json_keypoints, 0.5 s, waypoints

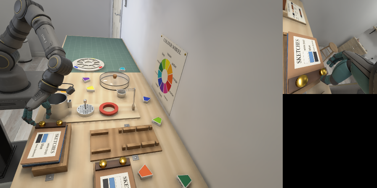R 257 -347 891, 0 0 -100, -85 -53 0, 36, tips 13 15 104, 20 63 105, 6 63 105. Base. Camera 437 -879 1350, 29 79 -54, 95 -27 13
{"arm": {"points": [257.0, -347.6, 1011.4, 280.5, -332.8, 891.4, 233.3, -362.2, 891.4], "thumb": [12.5, 15.1, 104.2], "index": [19.8, 63.3, 105.0], "middle": [6.0, 63.4, 104.9]}, "base": [0.0, 0.0, 0.000]}

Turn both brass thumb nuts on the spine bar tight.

{"arm": {"points": [258.9, -346.1, 998.7, 279.5, -332.7, 878.7, 238.5, -359.4, 878.7], "thumb": [13.1, 22.3, 103.7], "index": [19.8, 60.7, 105.0], "middle": [4.9, 60.8, 104.4]}, "base": [0.0, 0.1, 0.000]}
